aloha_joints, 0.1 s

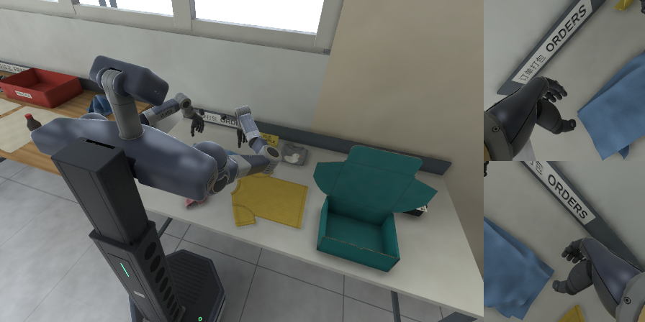R joints 24 73 -73 64 56 -74 28, 632 -133 86, -21 -2 -98, 97 14 -21, 55, tips 15 11 125, 21 82 125, 4 82 126, -12 83 121, -28 85 109. L joints 23 69 -66 63 50 -78 24, 632 138 85, -22 3 -98, -96 15 22, 55, tips 15 -12 125, 21 -82 126, 4 -82 126, -13 -83 121, -27 -84 109. Torso joints 545. Base. Camera -417 -473 923, 72 22 -66, 33 -94 4
[0.408, 1.200, -1.145, 1.101, 0.878, -1.353, 0.412, 0.57, 0.015, -0.012, 0.125, 0.021, -0.082, 0.126, 0.004, -0.082, 0.126, -0.013, -0.083, 0.121, -0.027, -0.084, 0.109, 0.427, 1.272, -1.276, 1.109, 0.978, -1.296, 0.485, 0.58, 0.015, 0.011, 0.125, 0.021, 0.082, 0.125, 0.004, 0.082, 0.126, -0.012, 0.083, 0.121, -0.028, 0.085, 0.109, 0.545, 0.000, 0.000, 0.000]

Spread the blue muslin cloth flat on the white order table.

[0.450, 1.195, -1.126, 1.157, 0.910, -1.337, 0.323, 0.57, 0.015, -0.012, 0.125, 0.021, -0.081, 0.125, 0.004, -0.082, 0.126, -0.013, -0.083, 0.121, -0.027, -0.084, 0.109, 0.483, 1.265, -1.264, 1.195, 0.993, -1.283, 0.414, 0.57, 0.015, 0.012, 0.125, 0.021, 0.082, 0.125, 0.004, 0.082, 0.126, -0.012, 0.083, 0.121, -0.028, 0.085, 0.109, 0.545, 0.000, 0.000, 0.000]
